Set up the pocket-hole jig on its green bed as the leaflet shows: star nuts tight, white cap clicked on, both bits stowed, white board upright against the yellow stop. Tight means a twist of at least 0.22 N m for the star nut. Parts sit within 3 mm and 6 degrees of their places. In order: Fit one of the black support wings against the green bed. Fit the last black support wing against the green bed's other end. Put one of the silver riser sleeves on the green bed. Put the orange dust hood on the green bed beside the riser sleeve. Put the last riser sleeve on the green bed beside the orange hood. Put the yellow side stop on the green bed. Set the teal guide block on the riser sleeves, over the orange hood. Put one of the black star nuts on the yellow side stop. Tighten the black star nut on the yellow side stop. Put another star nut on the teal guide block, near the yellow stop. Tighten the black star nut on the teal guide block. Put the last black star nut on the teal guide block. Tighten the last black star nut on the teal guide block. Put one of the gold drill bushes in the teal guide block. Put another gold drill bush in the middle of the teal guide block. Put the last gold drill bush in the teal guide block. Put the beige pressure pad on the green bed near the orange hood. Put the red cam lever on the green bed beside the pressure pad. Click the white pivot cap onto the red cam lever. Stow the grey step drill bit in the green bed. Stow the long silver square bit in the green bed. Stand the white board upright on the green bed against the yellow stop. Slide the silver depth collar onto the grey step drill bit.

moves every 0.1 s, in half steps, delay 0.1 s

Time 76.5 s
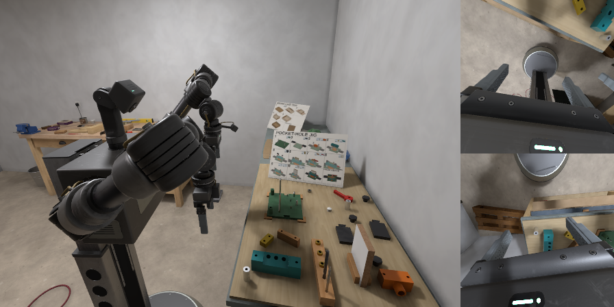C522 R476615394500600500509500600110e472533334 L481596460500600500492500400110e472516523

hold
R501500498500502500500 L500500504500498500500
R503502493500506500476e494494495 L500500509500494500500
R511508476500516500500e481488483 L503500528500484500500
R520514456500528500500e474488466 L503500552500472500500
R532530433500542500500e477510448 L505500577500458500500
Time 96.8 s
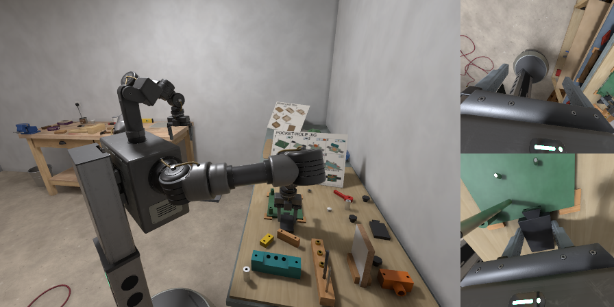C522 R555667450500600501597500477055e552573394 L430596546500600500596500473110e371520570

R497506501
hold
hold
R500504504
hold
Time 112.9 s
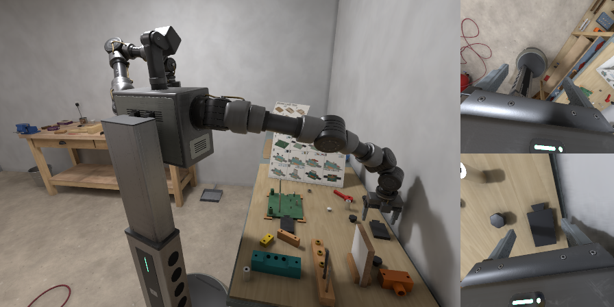C522 R644660435505599514595500468092e581561428 L419554575500600500600500504110e355478579

R501526498
R500534500500502500492
R501536503
R502532501
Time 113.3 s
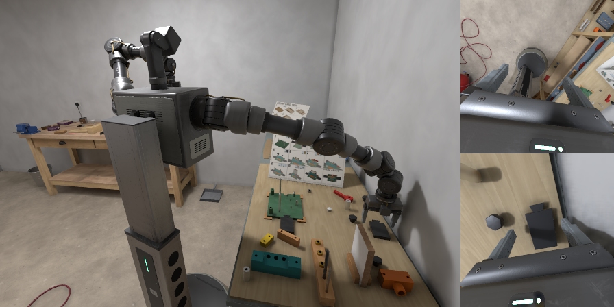C522 R644665435505599514594500467084e580567431 L419554575500600500600500504110e355478579

R500524500
hold
R500504500
hold
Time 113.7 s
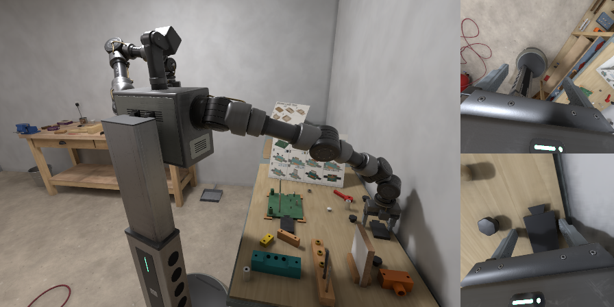C522 R644669435505599514594500467084e579571433 L419554575500600500600500504110e355478579

hold
R500500500500500500460
R500500500500500500460
R498500499500500500460
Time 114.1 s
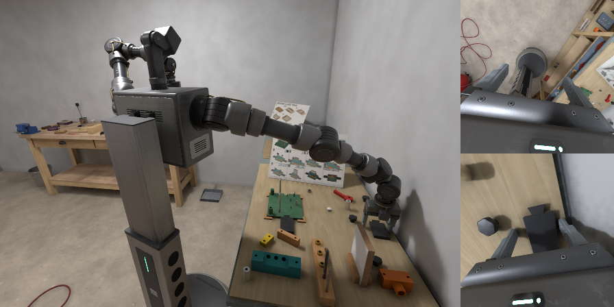C522 R645669435505599514594500467076e579571433 L419554575500600500600500504110e355478579

R498500499500500500460
R498498499500500500460
R500498500500500500490
R500498500500500500490
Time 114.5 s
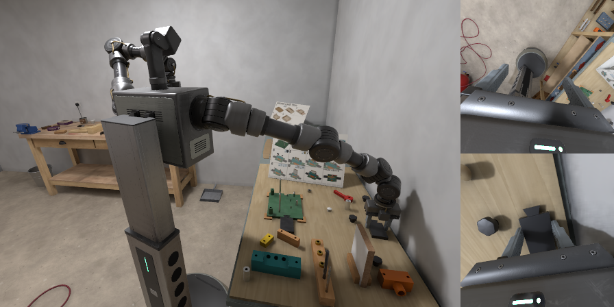C522 R644669435505599514594500467055e579571432 L419554575500600500600500504110e355478579

R500500500500500500490
hold
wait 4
R500490500
R500476500
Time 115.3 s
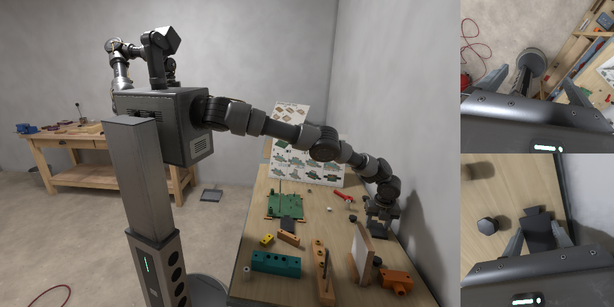C522 R644669435505599514594500467055e579571432 L419554575500600500600500504110e355478579

R499444502500502500500
R496418505500506500500
R483402514499518502500
R468408527499532506500
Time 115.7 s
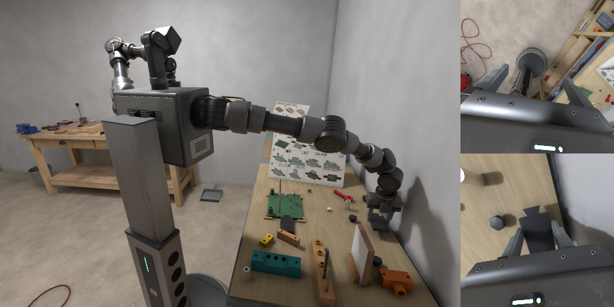C522 R643654436506599514592500460055e581556425 L419554575500600500600500504110e355478579

R453434547498550510500
R442464559497564512500
R435486570497574512500
R434496573497578512500
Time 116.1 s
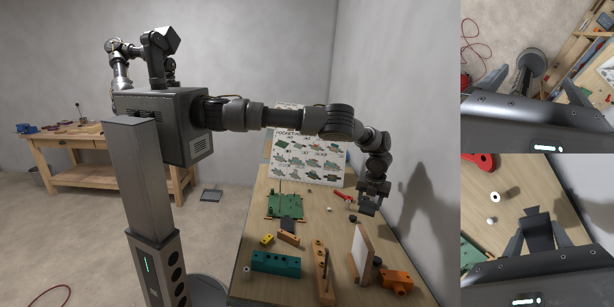C522 R632647447504599510567504426055e580548417 L419554575500600500600500504110e355478579

R431498574495580511500
R429500573496580509500
R429500573494580508500
R429500573495582506500
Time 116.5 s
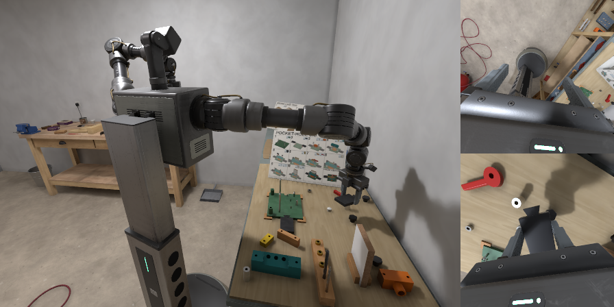C522 R621647459503600505527504404055e580548418 L419554575500600500600500504110e355478579

R431498574495582506500
R431500574495582506500
R432500572494580504500
R429500573494580504500
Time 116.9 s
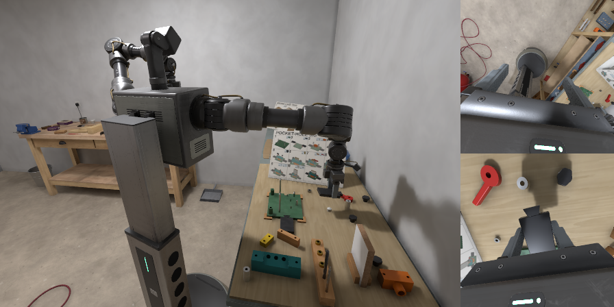C522 R608647473501600501475501403055e582549425 L419554575500600500600500504110e355478579

R429498573492582503500e509506561
R432498572493582501500e510506570
R432498572491580500500
R430500572492580499500
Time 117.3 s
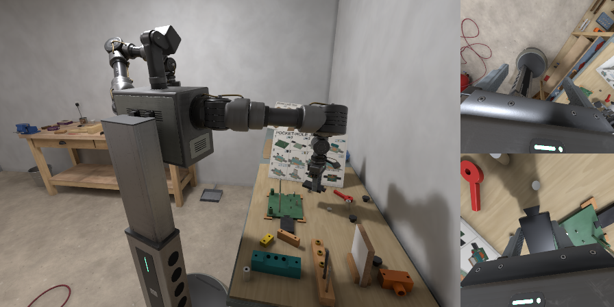C522 R595647487500600495430496429055e584551437 L419554575500600500600500504110e355478580

R432500572492580499500e502508578
R430500572493582497500e501492586
R433498571491580496500e496486591
R436498568491576496500e492484591
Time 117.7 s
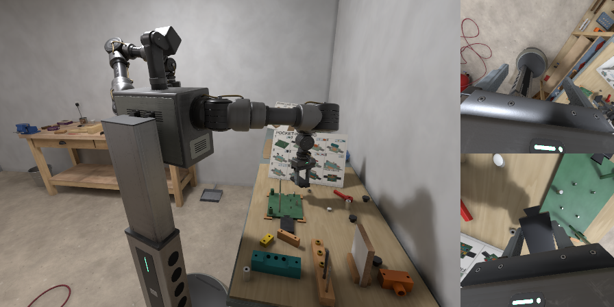C522 R582647500498600491403496474055e584551453 L419554575500600500600500504110e355478579

R441504561491568496500e488494585
R452512553494558495500e487498573
R460534539495546498500e485510561
R472556529496534498500e484526554
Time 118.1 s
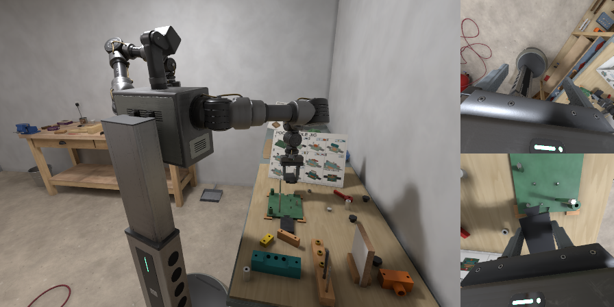C522 R572649510497599487401498514055e581551468 L419554575500600500600500504110e355478579

R483566519498520499500
R491560511499510497500
R496542505501504498500
R497524501
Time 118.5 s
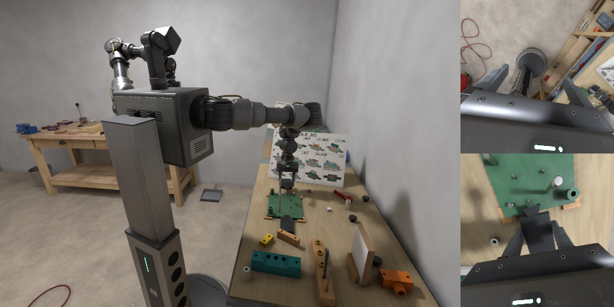C522 R569661513496599486403500523055e579557474 L419554575500600500600500504110e355478579

hold
R500500500
hold
hold
hold
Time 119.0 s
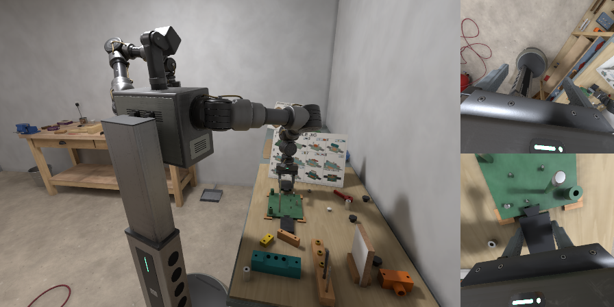C522 R569662513496599486403500523055e578558473 L419554575500600500600500504110e355478579

R500502500500502500500
R503506499
R503510499
R503512499
R500512500
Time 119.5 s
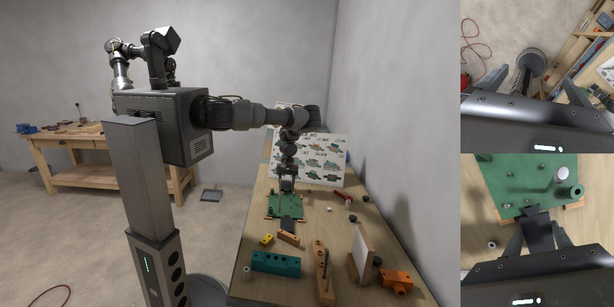C522 R570663513496599486403499524055e578559474 L419554575500600500600500504110e355478579

R500510500
R500508500
R500508500
R500508500
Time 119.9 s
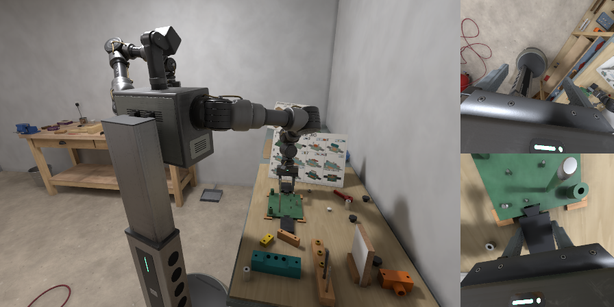C522 R570665513496599486403500524055e578560474 L419554575500600500600500504110e355478579

R500510500
R501510498
R499510497
R499508497
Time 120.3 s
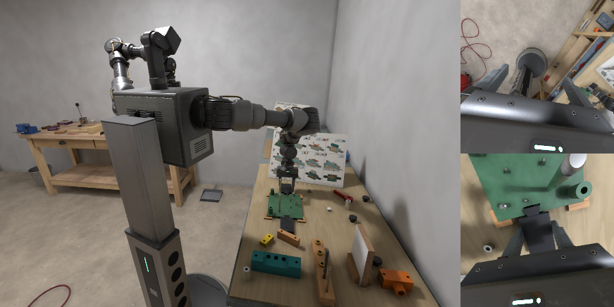C522 R570667513496599486403499524055e577562474 L419554575500600500600500504110e355478579

R500510500
R500510500
hold
hold
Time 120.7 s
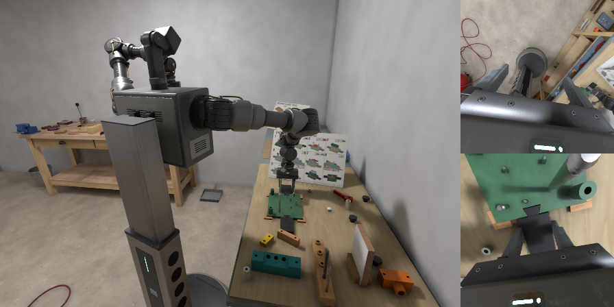C522 R570669513496599486403500524055e577563475 L419554575500600500600500504110e355478579

R500502500499500502515
hold
hold
hold
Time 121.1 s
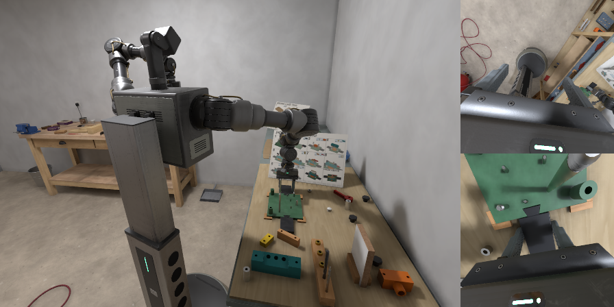C522 R570669513496599485403499524069e577563475 L419554575500600500600500504110e355478579

R500498500
R500492500
R500482500
R503456499
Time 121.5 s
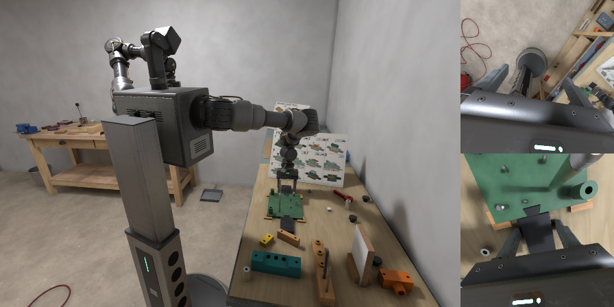C522 R570668513495599486403499524070e577562475 L419554575500600500600500504110e355478579

R506430496501502498500
R520412485501508498500e520440465
R540410470502516496500
R569432450502526496500
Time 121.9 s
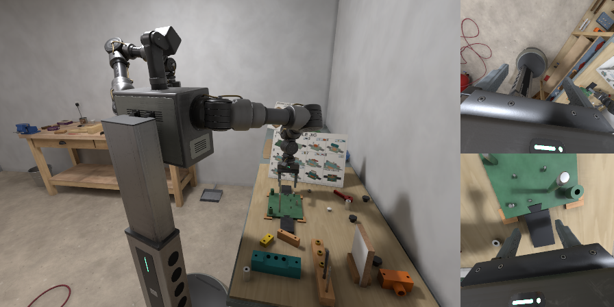C522 R574653510496599487404500529070e581552468 L419554575500600500600500504110e355478579

R592462434504532495482
R611486421505540494500
R620496414508542493500
R623500413507544494500e506492424
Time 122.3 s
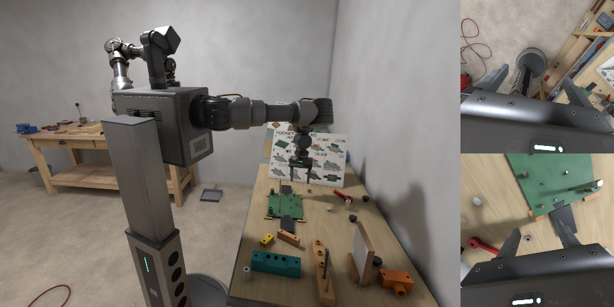C522 R593648497497600491414502551055e584549452 L419554575500600500600500504110e355478579

R622500415507544494500
R616498419507542494500
R611498421507540494500
R600500429507536494500
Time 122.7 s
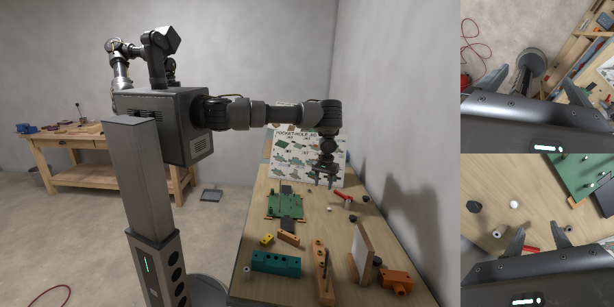C522 R613648483498600496429502571052e584549441 L419554575500600500600500504110e355478579

R587500439504532495500
R569502450503526497500
R551504466503518497500
R531512479501510498500
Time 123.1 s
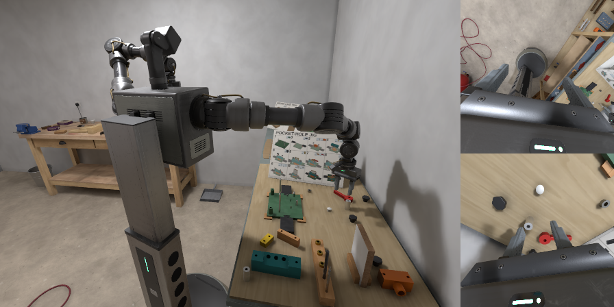C522 R628648472499600499445500583052e584552441 L419554575500600500600500504110e355478579

R518518489501506498500
R507518494
R503514497
hold
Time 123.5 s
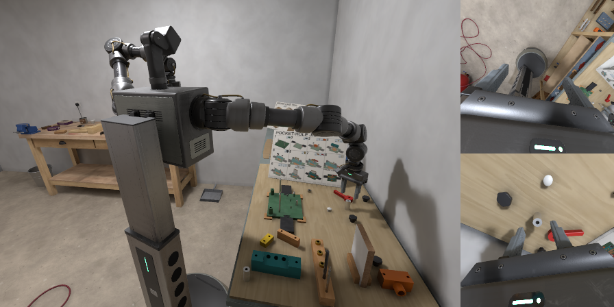C522 R632651470500600500448500585052e584554443 L419554575500600500600500504110e355478579

hold
hold
hold
hold
R497506501
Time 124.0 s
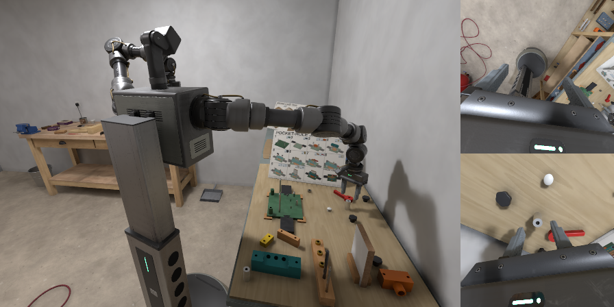C522 R632652470500600500448500585052e584554443 L419554575500600500600500504110e355478579

R497514501
R497528501
R500538500500500500482
R499542502
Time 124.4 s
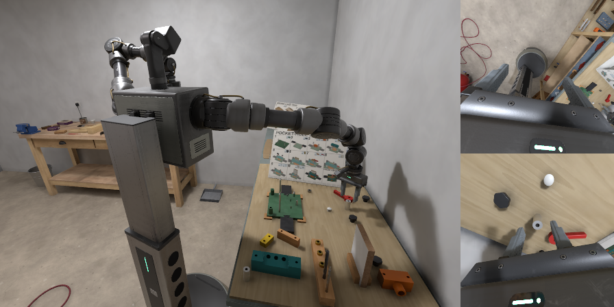C522 R632657470500600500448500585052e583557445 L419554575500600500600500504110e355478579

R500538500
R500526500
R500514500
R500504500
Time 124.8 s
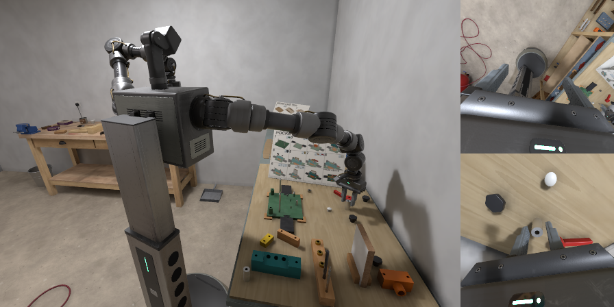C522 R632662470500600500448500585034e582561448 L419554575500600500600500504110e355478579

hold
hold
R500500500500500500466
hold
hold
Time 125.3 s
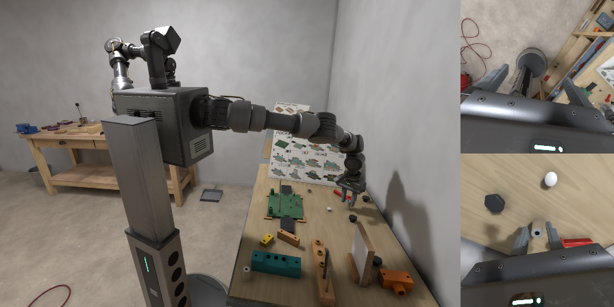C522 R632662470500600500448500585034e582561448 L419554575500600500600500504110e355478579

hold
hold
hold
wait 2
R497490501498498499500
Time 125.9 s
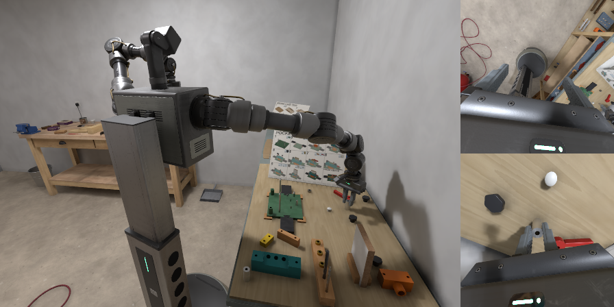C522 R632662470500600500448500585021e582561448 L419554575500600500600500504110e355478579

R492476503500496500500
R473446512500486500500e509446456
R449418521500474500500
R414396535500456500500
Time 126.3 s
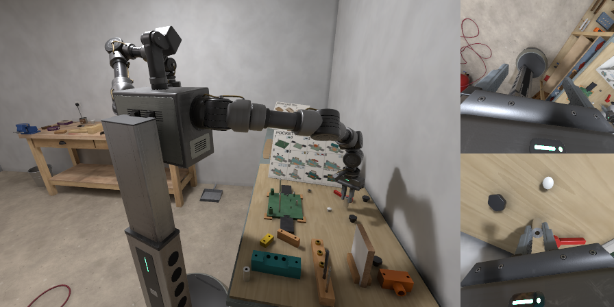C522 R625651473501600500438501579021e584553440 L419554575500600500600500504110e355478579

R387388545499444502500
R366388553499434502500
R357394558499428502500
R355420559499424502500e499458497 Le499500502
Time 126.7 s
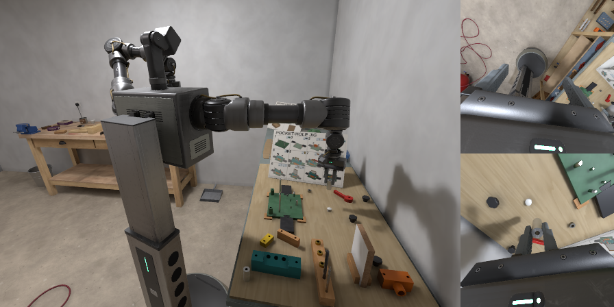C522 R604633481501600500414501551021e583543429 L419554575500600500600500504110e355478579

R356448560498424504500e504460526
R357474558498426504500e505470551
R362490556499430502500e505484566
R378498550499438502500e505488571
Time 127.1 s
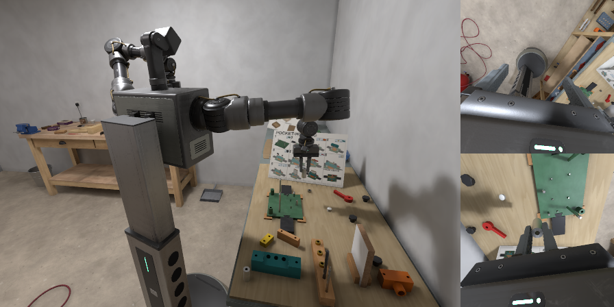C522 R575626493501600500400501500021e584537436 L419554575500600500600500504110e355478579

R392502543499446502500e501478580
R416502534499458502500e500480568
R438504525499470502500e498488554
R462510516499482502500
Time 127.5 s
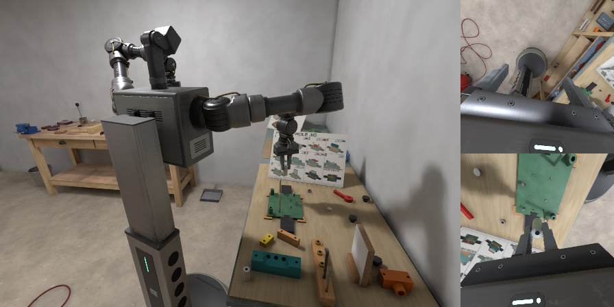C522 R560627499501600499403501475021e584534449 L419554575500600500600500504110e355478579

R479514508499490502500
R492512503
R497508501
R500504500
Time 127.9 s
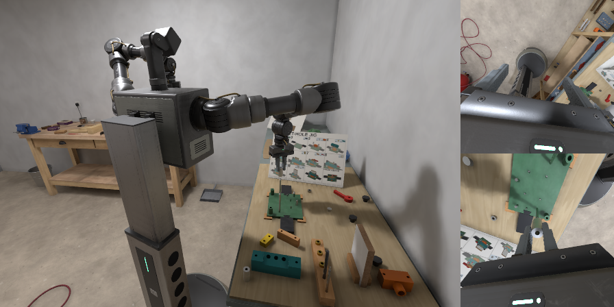C522 R558629500500600499404500472021e584535452 L419554575500600500600500504110e355478579

hold
hold
hold
hold
R500500500500498500500
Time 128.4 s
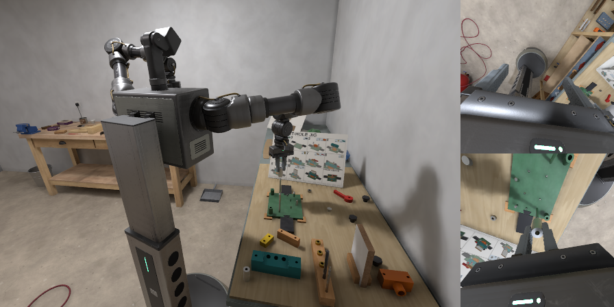C522 R558629500500600499404500472021e584535452 L419554575500600500600500504110e355478579

R501504498
R501508498503498499500
R501512498
R501512498
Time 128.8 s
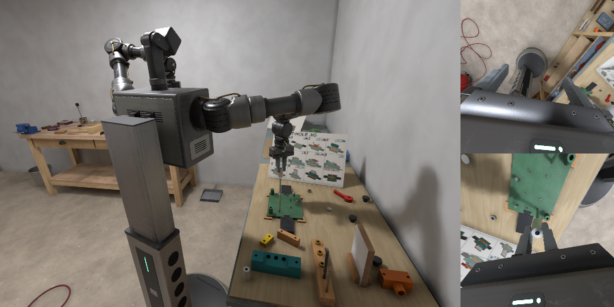C522 R558630500500600500404500471021e584536451 L419554575500600500600500504110e355478579

R500510500
R500508500
R499508502
R500510500
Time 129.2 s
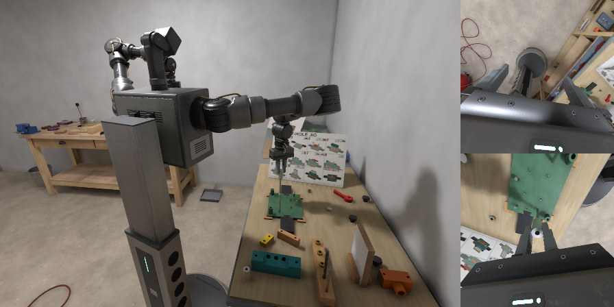C522 R559632500500600500404501471021e584537451 L419554575500600500600500504110e355478579

R498512499
R498514499
R500514500
R500512500
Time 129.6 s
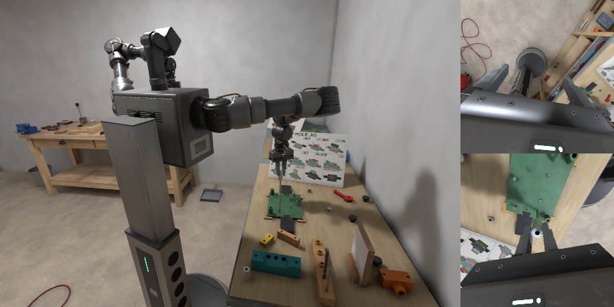C522 R558635500500600500404500471021e584539452 L419554575500600500600500504110e355478579

R500508500
hold
hold
hold
R500508500
